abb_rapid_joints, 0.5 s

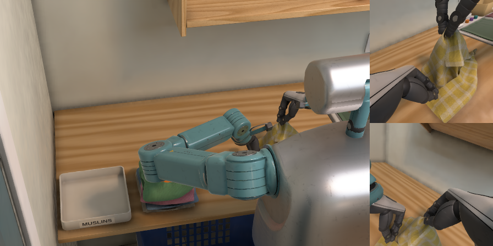R joints 62 28 -62 121 32 -83 77, 475 -16 163, 5 34 -94, 99 9 9, 0, tips 14 38 125, 21 47 125, 5 48 125. L joints 64 38 -78 109 55 -62 72, 434 56 37, -35 -36 -87, -94 16 31, 0, tips 14 -44 124, 22 -51 126, 4 -49 125. Torso joints 329. Base. Camera -742 553 1234, 75 -16 -64, -20 -98 1
T_ROB_R: MoveAbsJ [62.2,28.3,-62.4,121.4,32.1,-83.0,77.0], vmax, fine, tool0;
T_ROB_R: g_MoveTo 0.0;
T_ROB_R: Set_thumb [14.0,38.3,124.6];
T_ROB_R: Set_index [21.2,47.0,124.5];
T_ROB_R: Set_middle [5.3,47.8,125.5];
T_ROB_L: MoveAbsJ [63.8,38.3,-78.1,109.0,55.3,-62.1,71.9], vmax, fine, tool0;
T_ROB_L: g_MoveTo 0.0;
T_ROB_L: Set_thumb [14.3,-43.5,124.5];
T_ROB_L: Set_index [21.7,-51.2,125.7];
T_ROB_L: Set_middle [4.2,-48.7,125.1];
Set_torso [329.5];
Set_base [0.0,0.0,0.0];

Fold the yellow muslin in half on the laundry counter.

T_ROB_R: Set_thumb [19.7,73.0,107.2];
T_ROB_R: Set_index [17.9,25.9,112.8];
T_ROB_R: Set_middle [4.9,36.4,118.7];
T_ROB_L: MoveAbsJ [64.0,39.6,-77.9,111.6,53.7,-62.5,72.5], vmax, fine, tool0;
T_ROB_L: Set_thumb [15.7,-48.4,122.1];
T_ROB_L: Set_index [21.2,-47.2,123.9];
T_ROB_L: Set_middle [4.0,-48.3,124.4];
